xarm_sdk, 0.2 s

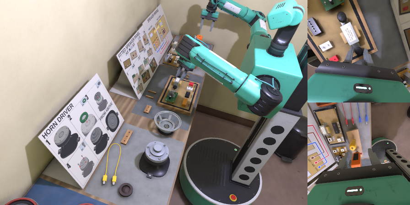R 404 -521 256, -1 0 -100, -100 -2 1, 58. L 475 -160 54, 20 27 -94, 80 -60 0, 31. Base. Camera 371 1124 950, 14 -73 -67, -95 -29 12
right.set_servo_cartesian([403.6, -521.1, 255.6, 179.6, 0.2, -89.0])
right.set_gripper_position(447)
left.set_servo_cartesian([475.3, -159.7, 53.6, -179.7, -19.7, 52.8])
left.set_gripper_position(239)
base.move(0.0, 0.0, 0.0)

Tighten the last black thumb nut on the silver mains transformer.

right.set_servo_cartesian([403.5, -521.0, 255.6, 179.6, 0.2, -89.1])
left.set_servo_cartesian([475.2, -159.9, 85.6, -179.7, -19.1, 53.3])
